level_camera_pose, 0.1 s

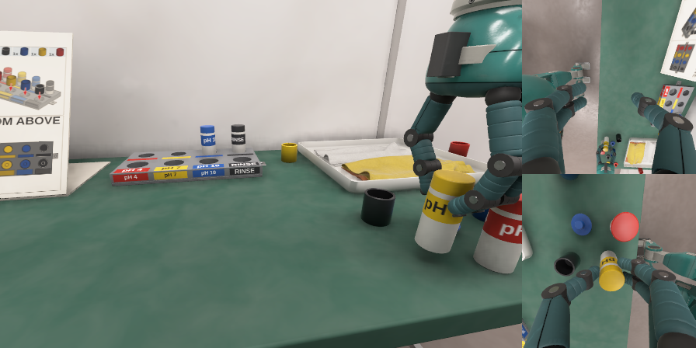R 182 97 222, 1 100 -1, 21 -1 -98, 24, tips 0 -20 145, 12 19 146, -12 22 146. L -299 -154 117, -1 100 0, -20 0 98, 64, tips 0 41 145, 12 -40 147, -12 -40 147. Base. Head -12 20. Camera 998, 0 34 94, 100 0 0
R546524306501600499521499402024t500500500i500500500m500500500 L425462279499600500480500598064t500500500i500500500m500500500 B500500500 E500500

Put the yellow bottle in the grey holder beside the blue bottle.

R545517307501600499521499402009t500509497i500493498m500493498 L425462279499600500480500598065
